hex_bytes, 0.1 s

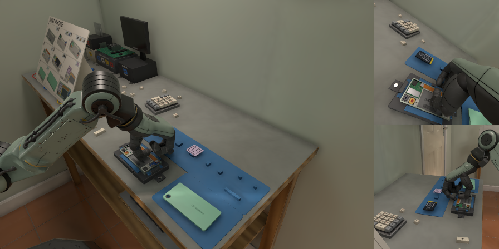R -105 450 510, -10 100 0, 80 8 59, 2, tips 22 42 125, 24 72 131, 8 52 90, -13 48 79. Camera 461, -1 56 83, 100 2 0

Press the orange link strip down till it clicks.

80D7E8752800800800F7E800800800800800800800800800800800800
